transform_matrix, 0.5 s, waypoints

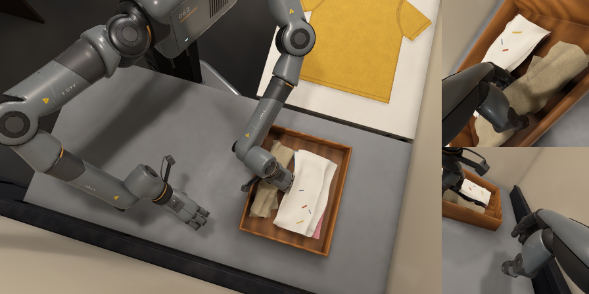R 452 -383 128, 23 8 -97, 97 7 23, 50, tips 17 13 124, 27 80 124, 6 80 124, -16 80 121. L 563 -130 31, -21 5 -98, -94 -30 18, 54, tips 17 -11 123, 27 -82 125, 6 -82 125, -16 -82 121. Base. Camera 522 -340 1165, -14 14 -98, 71 70 0
right matrix: -0.089 0.970 0.225 0.452 0.994 0.072 0.084 -0.383 0.065 0.232 -0.971 0.128; gripper: 0.050; thumb: 0.017 0.013 0.124; index: 0.027 0.080 0.124; middle: 0.006 0.080 0.124; ring: -0.016 0.080 0.121
left matrix: 0.287 -0.935 -0.206 0.563 -0.952 -0.303 0.051 -0.130 -0.110 0.182 -0.977 0.031; gripper: 0.054; thumb: 0.017 -0.011 0.123; index: 0.027 -0.082 0.125; middle: 0.006 -0.082 0.125; ring: -0.016 -0.082 0.121
base: 0.000 0.000 0.000

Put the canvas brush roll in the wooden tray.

right matrix: -0.090 0.970 0.225 0.452 0.994 0.072 0.084 -0.383 0.065 0.232 -0.971 0.128; thumb: 0.017 0.013 0.123; index: 0.026 0.080 0.124
left matrix: 0.300 -0.942 -0.149 0.568 -0.950 -0.309 0.043 -0.128 -0.086 0.129 -0.988 0.031; gripper: 0.055
